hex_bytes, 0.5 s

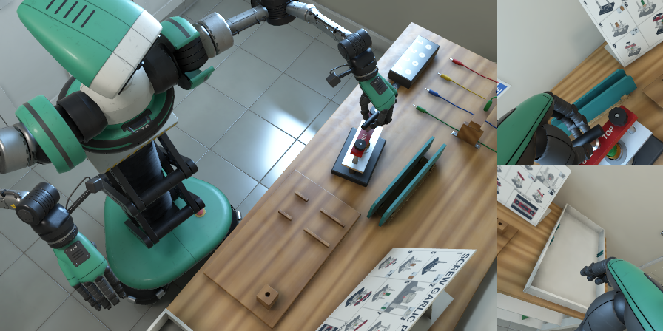R -317 1054 356, 0 100 0, 65 0 -76, 96, tips 15 -12 123, 21 106 124, 4 106 125, -13 107 122, -28 104 102. L 304 1145 804, 0 100 -1, -73 0 68, 10, tips 15 -32 124, 24 -57 125, 7 -57 125, -10 -43 56, -22 -42 51. Base. Camera 2223, -1 86 50, 100 2 0

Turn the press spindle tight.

8008008008008008000008008008008008008008008008008008008008008008008147F680B7FE807C77FFF800800800800800800800800800800800800800800800800800800
